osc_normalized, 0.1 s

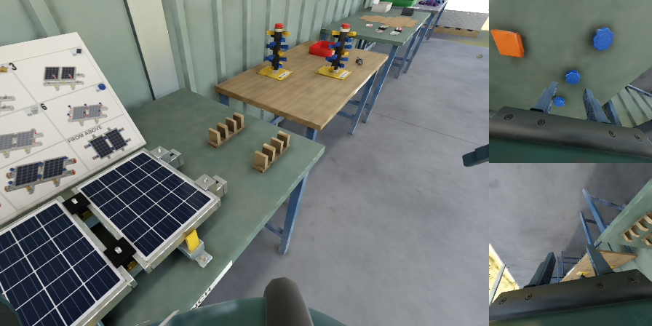R 438 -351 261, 51 0 -86, -2 100 -1, 60. L -20 822 68, 8 27 -96, -95 32 1, 50. Base. Head 8 43. Camera 111 12 508, 72 11 -68, 15 -99 0

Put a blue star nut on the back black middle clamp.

[0.000, 0.000, 0.000, 0.000, 0.000, 0.000, -0.09, -0.001, 0.004, -0.071, 0.001, 0.000, 0.007, 0.09, 0.000, 0.000, 0.000, 0.000, 0.000]
